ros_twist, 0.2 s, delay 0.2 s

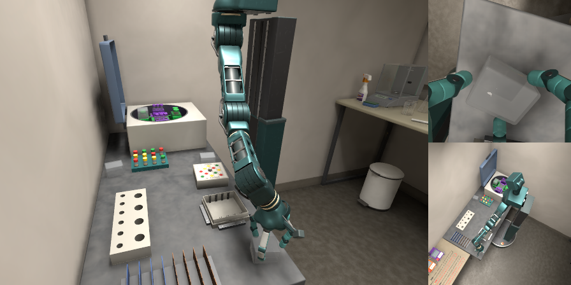R 170 502 46, 0 0 -100, 94 -35 0, 77, tips 0 -47 152, 41 24 153, -40 23 152. Base. Camera 526 893 610, -37 -83 -42, -92 40 3

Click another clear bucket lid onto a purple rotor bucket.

twist: {linear: {x: 0.001, y: 0.002, z: -0.003}, angular: {x: 0.00, y: 0.00, z: 0.00}}
gripper: {position: 0.051}
thumb: {thumb_x: 0.000, thumb_y: 0.017, thumb_z: 0.000}
index: {index_x: -0.017, index_y: -0.010, index_z: 0.000}
middle: {middle_x: 0.016, middle_y: -0.009, middle_z: 0.000}
cmd_vel: {linear: {x: 0.000, y: 0.000}, angular: {z: 0.00}}
